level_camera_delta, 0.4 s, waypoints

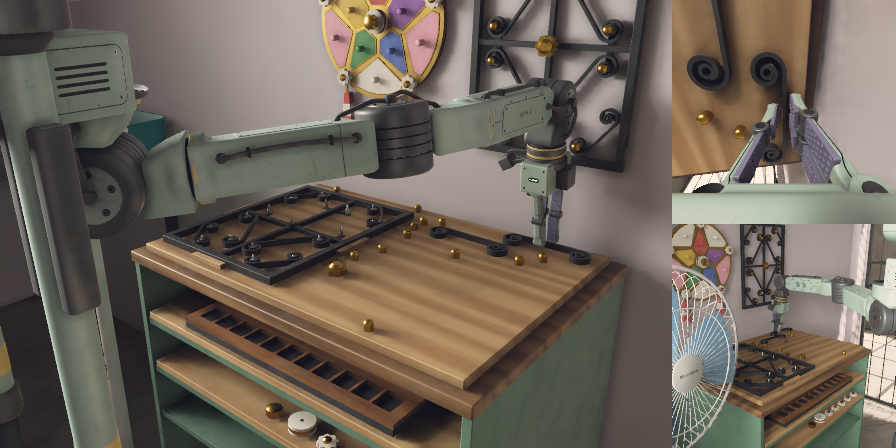R 362 436 1073, 9 99 10, 67 -13 73, 14. Base. Camera 477, -1 36 93, 100 2 0

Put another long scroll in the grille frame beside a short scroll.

R501506501500500500500 B500500500
